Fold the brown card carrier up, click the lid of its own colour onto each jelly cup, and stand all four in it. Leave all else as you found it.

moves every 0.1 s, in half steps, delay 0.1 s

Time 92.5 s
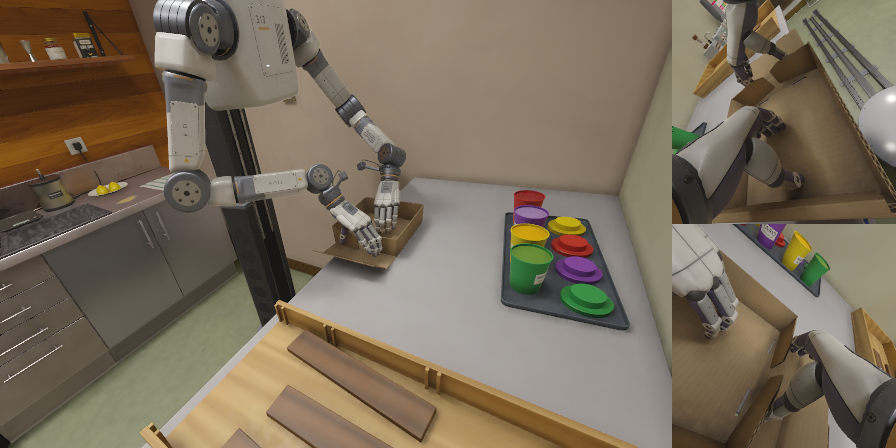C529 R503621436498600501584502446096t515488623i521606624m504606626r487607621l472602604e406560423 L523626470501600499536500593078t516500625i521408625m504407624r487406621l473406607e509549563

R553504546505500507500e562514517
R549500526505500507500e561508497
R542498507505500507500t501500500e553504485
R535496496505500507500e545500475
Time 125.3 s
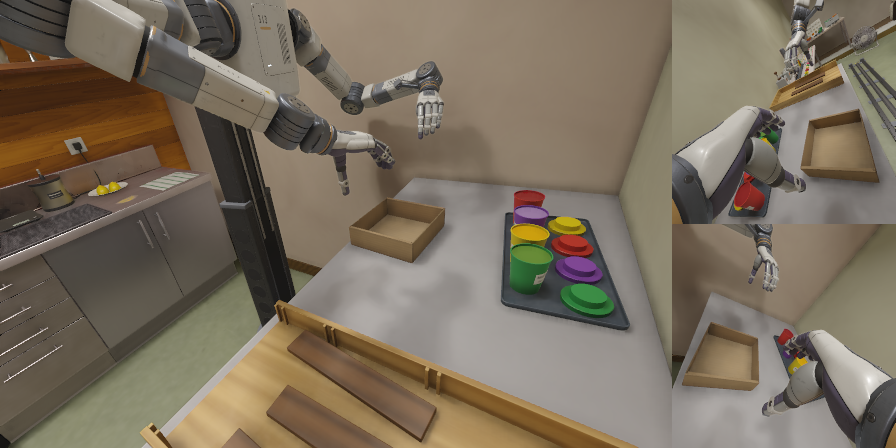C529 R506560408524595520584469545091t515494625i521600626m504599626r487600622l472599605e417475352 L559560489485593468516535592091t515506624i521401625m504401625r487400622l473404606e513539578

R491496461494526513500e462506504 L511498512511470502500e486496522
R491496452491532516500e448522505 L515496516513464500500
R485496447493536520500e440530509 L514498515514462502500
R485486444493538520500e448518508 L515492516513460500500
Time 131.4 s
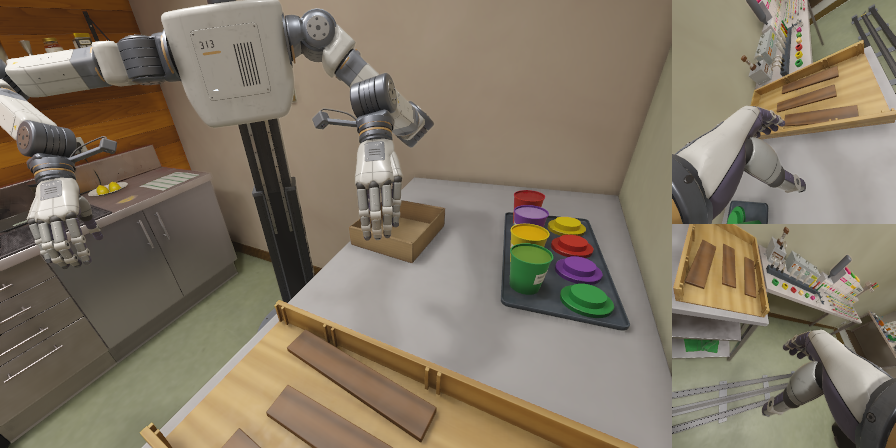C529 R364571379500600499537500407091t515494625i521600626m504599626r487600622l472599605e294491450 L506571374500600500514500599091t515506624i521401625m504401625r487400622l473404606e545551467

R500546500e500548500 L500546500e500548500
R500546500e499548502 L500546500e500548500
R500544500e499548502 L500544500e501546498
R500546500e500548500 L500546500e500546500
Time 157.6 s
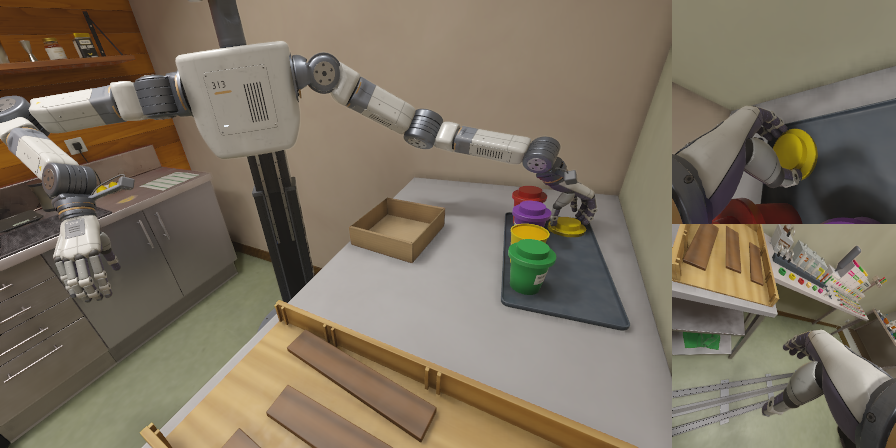C529 R364589379500600499537500407091t515494625i521600626m504599626r487600622l472599605e294511451 L649622434500600500400500507058t515490625i521417626m504416625r487417622l474418611e559557486

Lm500501500l499499498
Lt501485498i500508499m500504499
L498482499t502474496i499514499m500507499r500505500l499505498
L494448498
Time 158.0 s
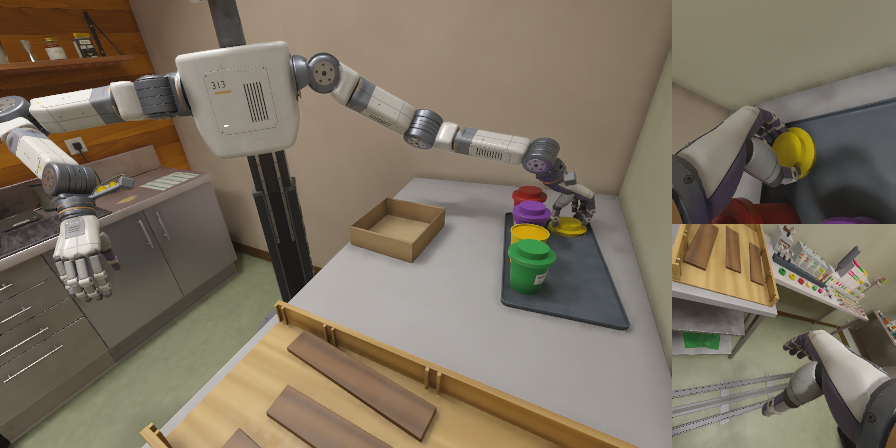C529 R364589379500600499537500407091t515494625i521600626m504599626r487600622l472599605e294511451 L648621434500600500400500507051t515485624i521419625m504419625r488420622l473419609e559557486

L491414495t501483498i499512499m500507499r500507500l500506500
L488394492t500490499i500509499m500506499
L482390487t500494499i500507499m500504499e517464533
L473394482t499497500i500505500
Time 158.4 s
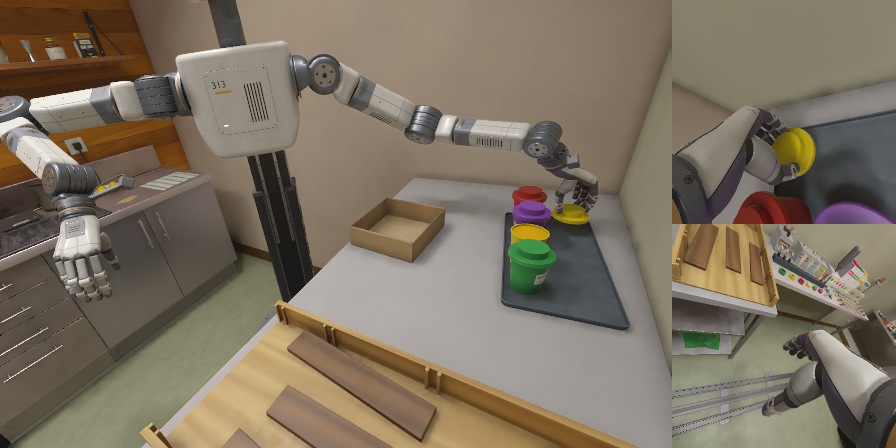C529 R364589379500600499537499407091t515494625i521600626m504599626r487600622l472599605e294511451 L646605433501600500400501507049t515484624i521420626m504420625r488426622l473424609e561553493

L457412471t500498500i500503500m500502500
L436442455t500499500
L416470444i500501499m500501500
L406490437t500499500
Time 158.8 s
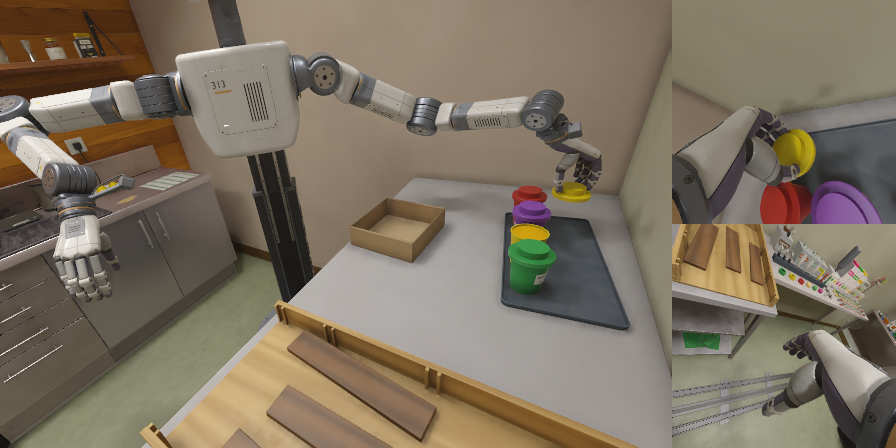C529 R364589379500600499537499407091t515494625i521600626m504599626r487600622l472599605e294511451 L637590427501600500400500507050t515486625i521421626m504421625r488427622l473424609e562551495

L407498436t500499500
L406500435m501500500e494516479
L406500435e494514474
L405500436t500500499e493516468
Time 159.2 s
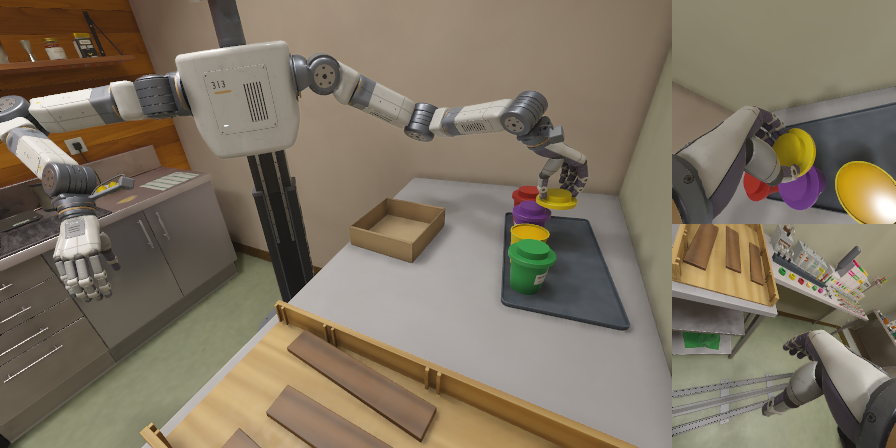C529 R364589379500600499537500407091t515494625i521600626m504599626r487600622l472599605e294511451 L619590415501600500400501506051t515487625i521421625m504421625r488427622l473424609e560555492

L415508442i500500501
L433524452t500499500
L454530468m499500500
L477520483
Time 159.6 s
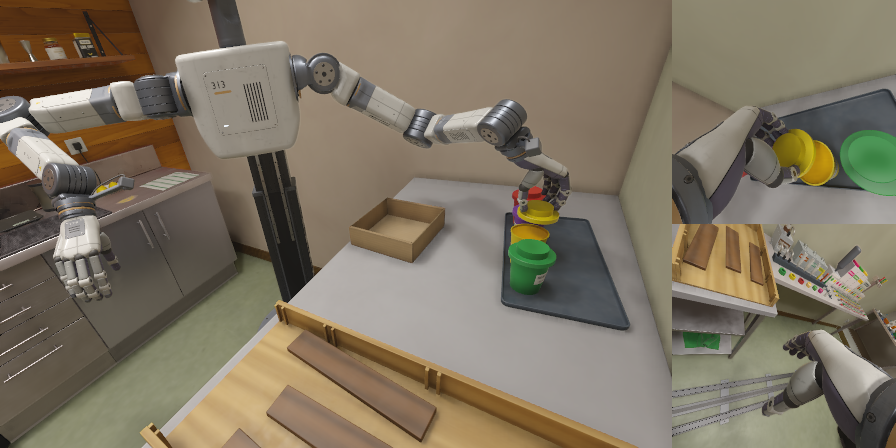C529 R364589379500600499537500407091t515494625i521600626m504599626r487600622l472599605e294511451 L603592404500600500400500506052t515487624i521421626m505421625r488427622l473424609e558559486

L491508495499500502500
Lt500499500
L500500500
hold
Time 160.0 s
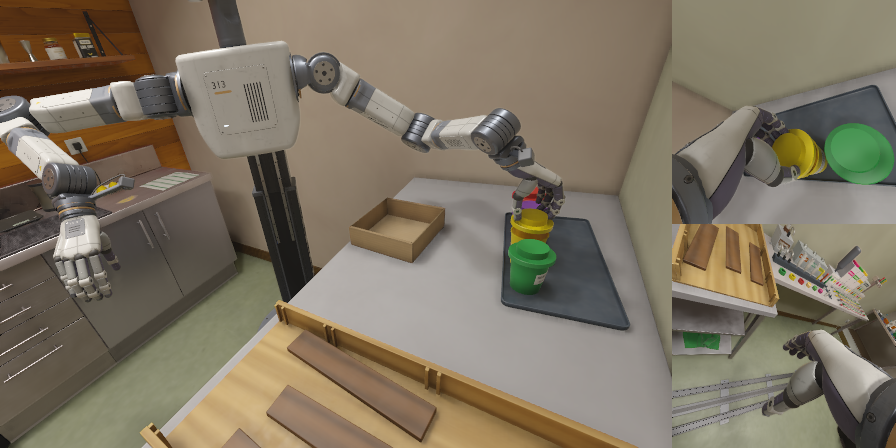C529 R364589379500600499537499407091t515494625i521600626m504599626r487600622l472599605e294511451 L601594403500600500400500506053t515488624i521420626m504420625r488427622l473424609e557560485

hold
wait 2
L500514497
L500528497
L500532497
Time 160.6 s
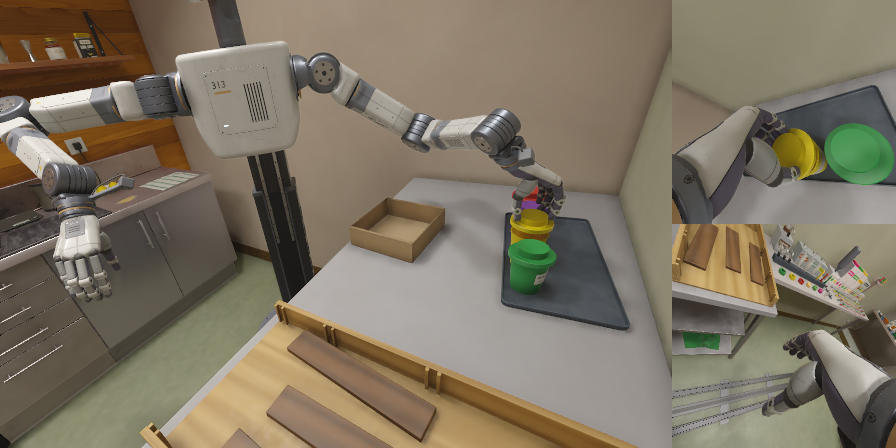C529 R364589379500600499537499407091t515494625i521600626m504599626r487600622l472599605e294511451 L601595403500600500400500506054t514489624i521420626m504420625r488427622l473424609e557561485

L500524500
L500518500
L500518500
L500524500
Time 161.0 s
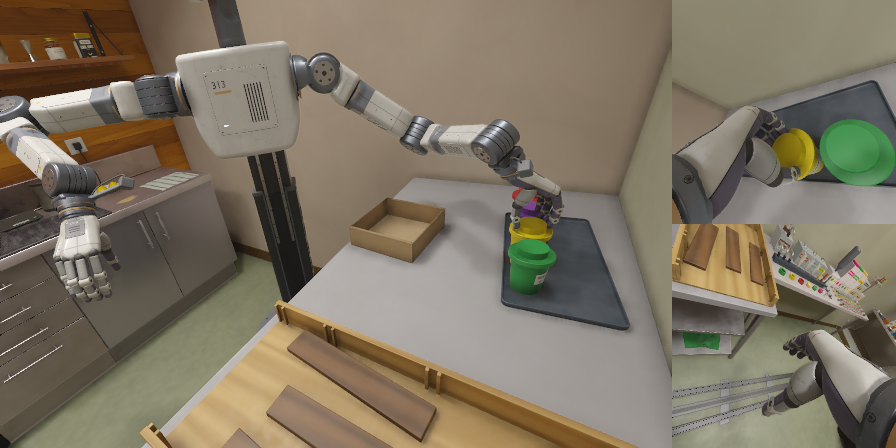C529 R364589379500600499537499407091t515494625i521600626m504599626r487600622l472599605e294511451 L601600403500600500400500506054t514489624i521420626m504420625r488427622l473424609e556562485

L500532500
L500542500
L499552502
L499554502
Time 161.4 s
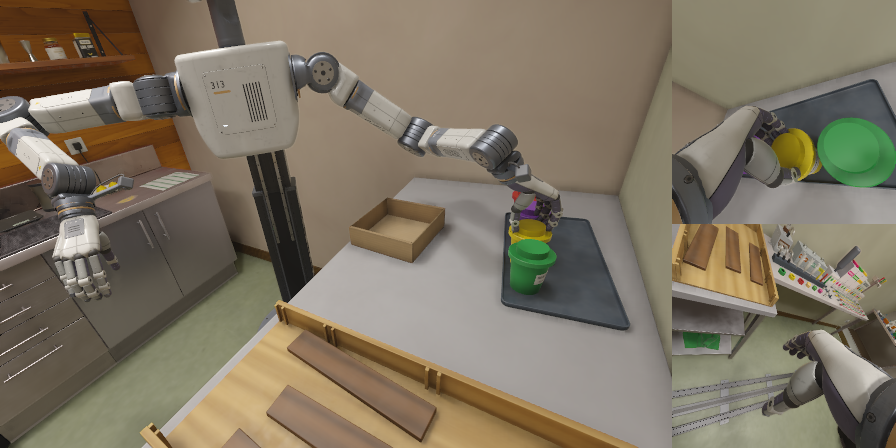C529 R363589380500600499537499407091t515494625i521600626m504599626r487600622l472599605e294511451 L601602402501600498400501506055t514490624i521421626m503421625r488427622l473424609e555563485

L500550500
L500530500t501495501i500501500
L500508500e505494504
L500504500504500501500t501494500i500502500m501501500
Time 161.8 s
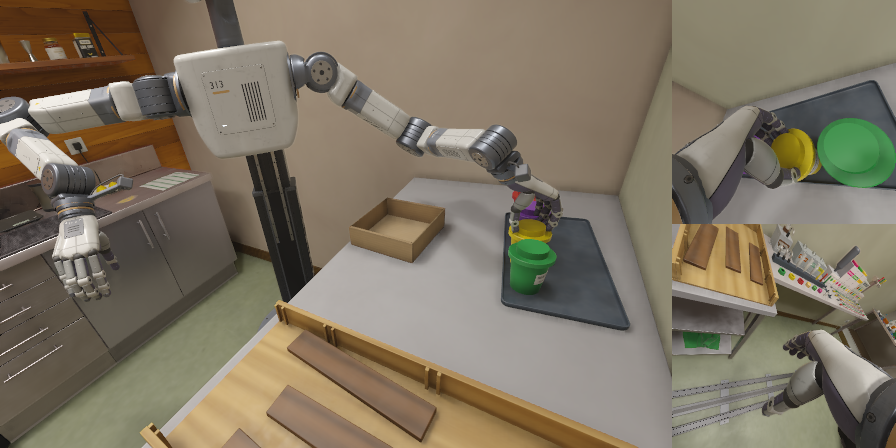C529 R363589380500600499537499407091t515494625i521600626m504599626r487600622l472599605e294511451 L601601402500600498400501506054t514490624i521420625m503420625r488427622l473424609e555563485

Lm501502500
L499504502t501494500
Lt501494500
Lt501495500
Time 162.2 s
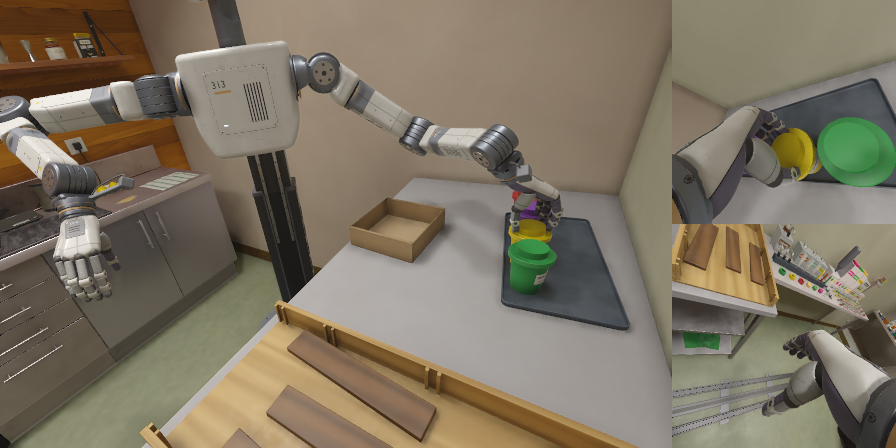C529 R364589379500600499537499407091t515494625i521600626m504599626r487600622l472599605e294511451 L601601402500600500400500506054t514489624i521420626m504420625r488427622l473424609e556562485

Lt500498500i500501500m500501500
L500502500t500501500i500499500m500501500
L500480500t500502500i500498500m500498500r500498500l500498500
L500446500t500504500i500495500m500495500r500495500l500495500
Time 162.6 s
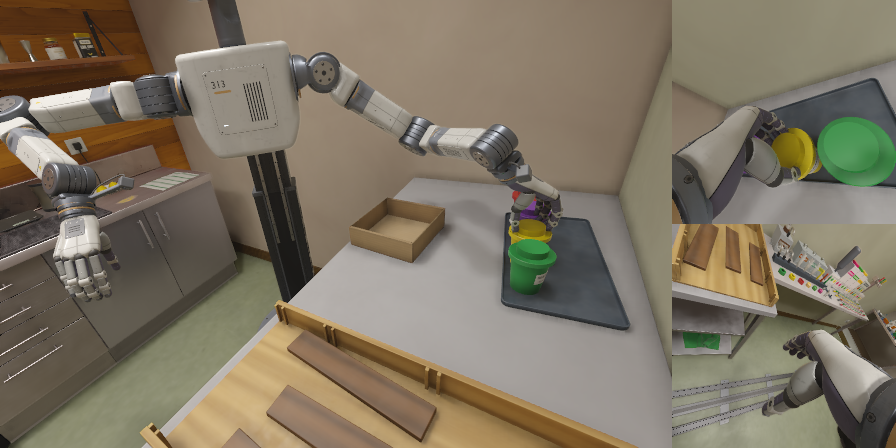C529 R364589379500600499537499407091t515494625i521600626m504599626r487600622l472599605e294511451 L601601403500600500400500506056t514490624i521419626m504419625r488426622l473424609e556562485

L501432498t500510500i500489500m500489500r500486500l500487500
L500454500t500515500i500485500m500483500r500475500l500479496
Li500487500r500481500
Lt501506500i500492500r500489499l499491496
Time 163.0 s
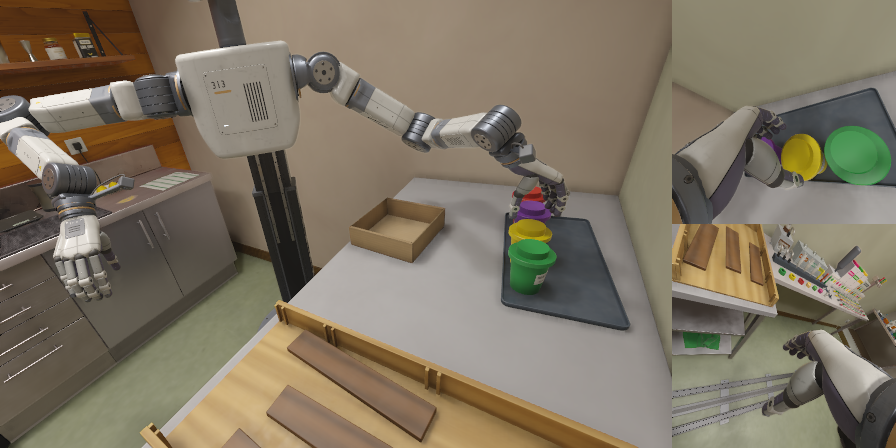C529 R364589379500600499537499407091t515494625i521600626m504599626r487600622l472599605e294511451 L601592402500600500400500506087t514505625i521404626m504403625r487403622l473403606e558559484

hold
hold
hold
R500496500 L499496502
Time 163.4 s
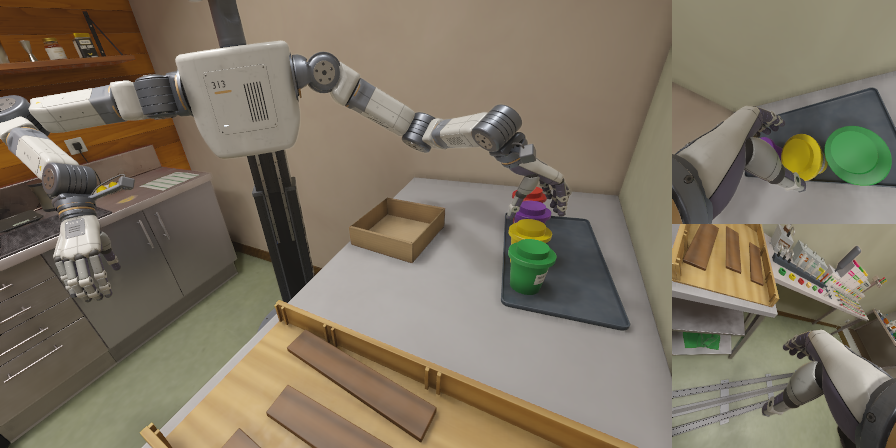C529 R364589379500600499537499407091t515494625i521600626m504599626r487600622l472599605e294511451 L601592402500600500400500506091t515506625i521400626m504401625r487400622l473404606e558559484

R500486500e500488500 L500486500e503484503
R500472500e500472500 L500472500e502468501
R500456500e500456500 L502456501e502454501
R499446502e499452504 L499446502e501450498
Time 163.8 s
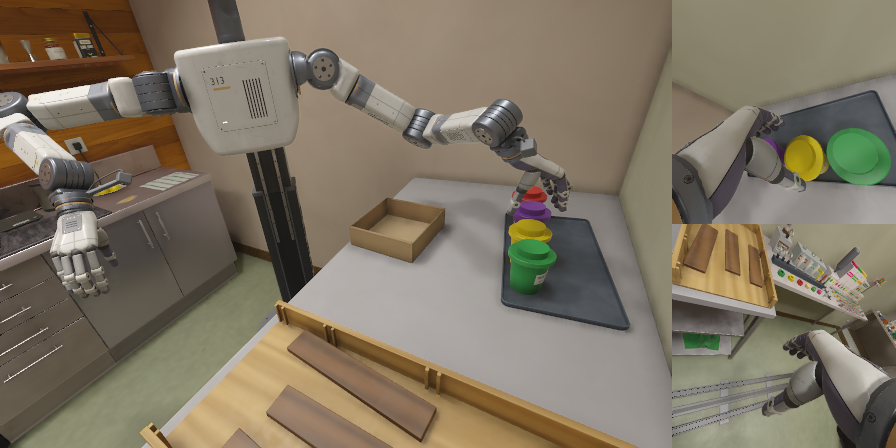C529 R364584379500600499537500407091t515494625i521600626m504599626r487600622l472599605e294506451 L601587402500600500400500506091t515506625i521400626m504401625r487400622l473404606e558554485

R500444500e499454504 L500444500e501450498
R500446500e500452503 L500446500e501450498
R500452500e500452500 L500452500e500452500
R501454498e500452500 L500456500e500454500
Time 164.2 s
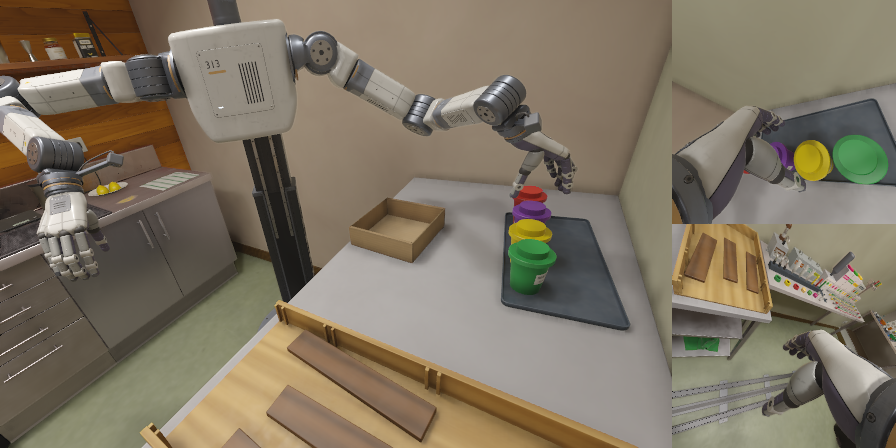C529 R364573379500600499537499407091t515494625i521600626m504599626r487600622l472599605e294497452 L601576403500600500400500506091t515506625i521400626m504401625r487400622l473404606e558545485

R502454501e500454500 L500454500e500454500
R500454500e500454500 L500454500e500454500
R500456500e500454500 L500456500e500454500
R500456500e501454498 L500456500e500454500
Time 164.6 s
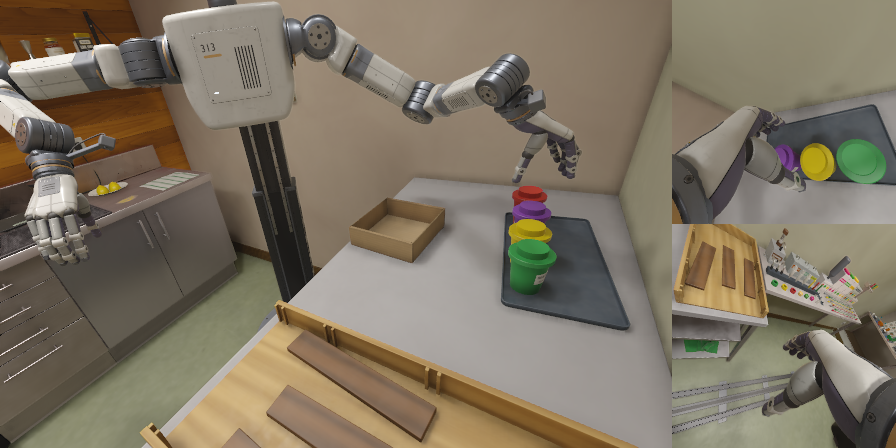C529 R364564379500600499537499407091t515494625i521600626m504599626r487600622l472599605e294488452 L601567403500600500400500506091t515506625i521400626m504401625r487400622l473403606e558536485

R500458500e500454497 L500458500e498456499
R500468500e502454494 L500468500e497458500
R500482500e502470494 L500484500
hold
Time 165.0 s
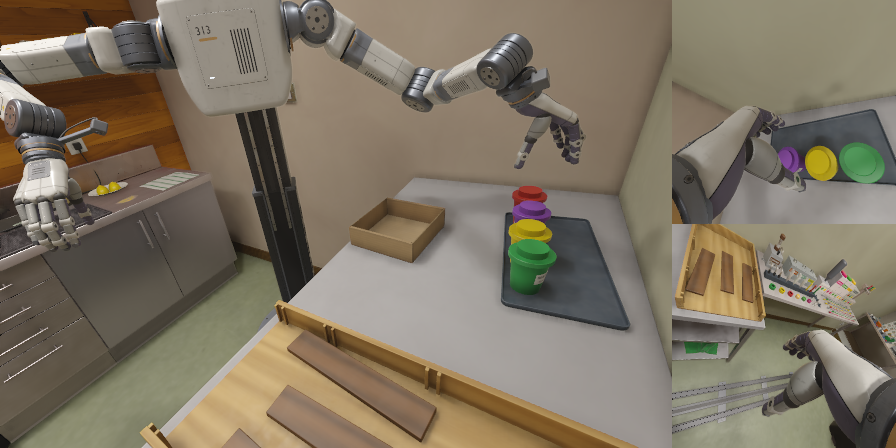C529 R364558379500600499537499407091t515494625i521600626m504599626r487600622l472599605e294480451 L601561403500600500400500506091t515506625i521400626m504401625r487400622l473403606e558528485

hold
hold
hold
hold
L494494492508512494500t500504499i500496499m500495500r500495500l499494497
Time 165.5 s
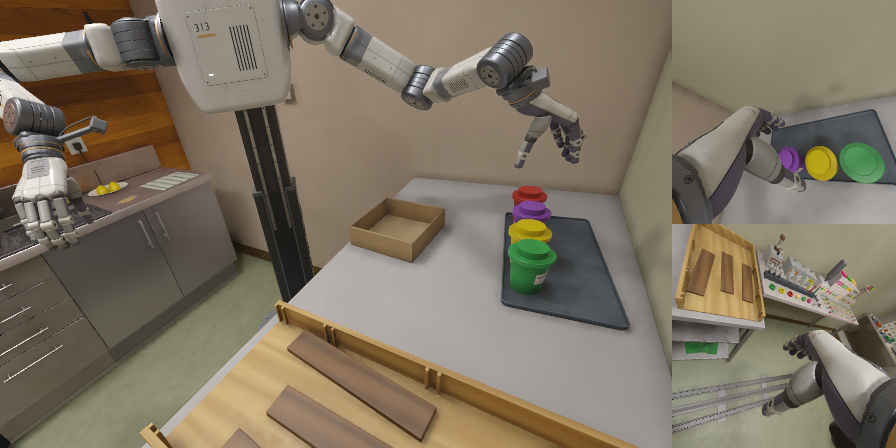C529 R364558379500600499537500407091t515494625i521600626m504599626r487600622l472599605e294480451 L601561403500600500400500506091t515506625i521400626m504401625r487400622l473403606e558528485

L489490482517524486500
L484488476523530483500
L483488474524530484500
L481488476524530484500
